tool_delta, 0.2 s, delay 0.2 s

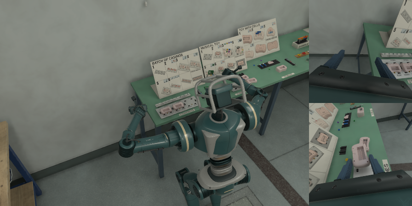R 622 1351 1687, 69 59 41, 51 0 -86, 50. L -193 1272 1321, -17 56 81, 98 1 20, 92. Base. Camera 2242, -4 68 73, 100 6 0

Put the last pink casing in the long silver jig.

R500500500500500500494 L500500500 B497571489
